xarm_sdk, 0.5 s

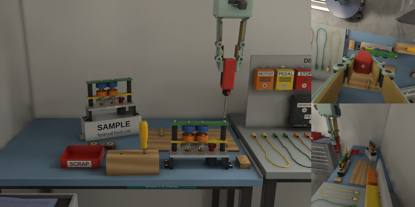R 637 57 363, 0 1 -100, 46 89 1, 41. Camera -236 840 563, 84 -47 -29, -49 -87 0
arm.set_servo_cartesian([637.2, 56.8, 363.5, 179.5, -0.5, 152.9])
arm.set_gripper_position(198)

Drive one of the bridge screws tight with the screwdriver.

arm.set_servo_cartesian([637.1, 56.6, 356.0, 180.0, -0.2, 153.0])
arm.set_gripper_position(144)
